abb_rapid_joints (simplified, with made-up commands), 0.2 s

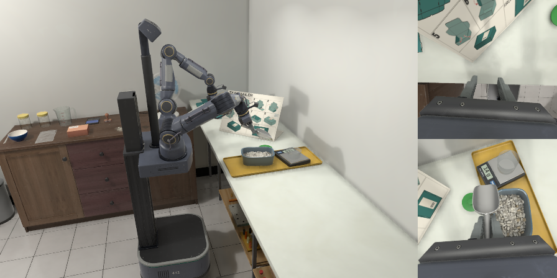R joints 14 52 55 99 -88 69 83, 548 -72 164, 45 -6 -89, -16 -99 -1, 16. L joints -8 7 -14 120 -25 44 8, 389 280 183, 17 0 -98, 0 -100 0, 46. Torso joints 579. Base. Camera 47 -1743 935, 12 90 -43, 99 -16 -4
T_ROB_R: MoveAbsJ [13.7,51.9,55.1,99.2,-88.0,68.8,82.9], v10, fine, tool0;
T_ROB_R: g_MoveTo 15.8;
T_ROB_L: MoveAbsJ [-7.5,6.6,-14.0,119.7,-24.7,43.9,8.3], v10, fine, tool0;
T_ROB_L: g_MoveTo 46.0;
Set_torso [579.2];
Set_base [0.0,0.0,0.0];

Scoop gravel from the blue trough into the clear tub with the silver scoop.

T_ROB_R: MoveAbsJ [19.0,46.1,59.1,105.9,-78.9,70.0,81.9], v300, fine, tool0;
T_ROB_R: g_MoveTo 0.0;
T_ROB_L: MoveAbsJ [-7.5,6.6,-14.0,119.8,-24.8,43.9,8.4], v10, fine, tool0;
